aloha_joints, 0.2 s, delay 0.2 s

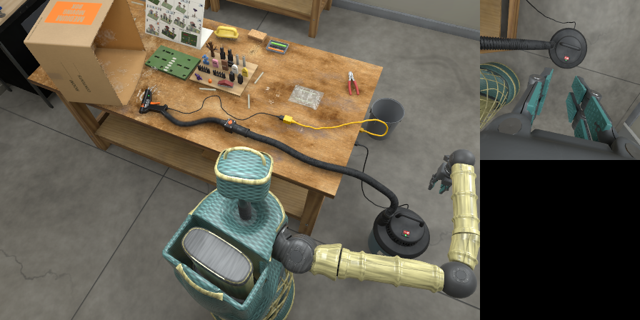R joints 121 72 60 93 -80 -89 11, 712 -584 984, 0 0 -100, 13 -99 0, 35. Torso joints 587. Base. Camera -317 -310 2486, 39 32 -86, 55 -83 -6
[2.108, 1.249, 1.048, 1.622, -1.404, -1.557, 0.196, 0.31, 0.587, 0.000, 0.000, 0.000]

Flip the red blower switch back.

[1.996, 1.253, 0.990, 1.611, -1.443, -1.392, 0.175, 0.31, 0.586, 0.000, 0.000, 0.000]
